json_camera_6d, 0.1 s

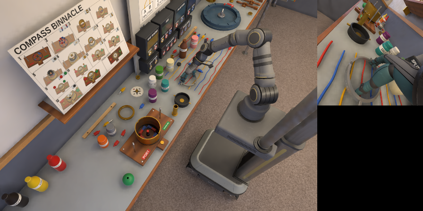R 192 -176 1351, -2 53 85, -88 40 -27, 77, tips 14 -3 105, 20 86 105, 6 85 106. Base. Camera 1069, 1 -53 -85
{"arm": {"position": [0.192, -0.176, 1.351], "rotation": [0.483, 0.745, -0.461, -0.876, 0.400, -0.271], "gripper": 0.077, "thumb": [0.014, -0.003, 0.105], "index": [0.020, 0.086, 0.105], "middle": [0.006, 0.085, 0.106]}, "base": [0.000, 0.000, 0.000]}

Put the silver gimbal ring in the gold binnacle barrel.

{"arm": {"position": [0.179, -0.179, 1.304], "rotation": [0.419, 0.770, -0.481, -0.908, 0.348, -0.234], "gripper": 0.081, "thumb": [0.014, -0.032, 0.091], "index": [0.021, 0.096, 0.102], "middle": [0.005, 0.110, 0.098]}, "base": [0.000, 0.000, 0.000]}
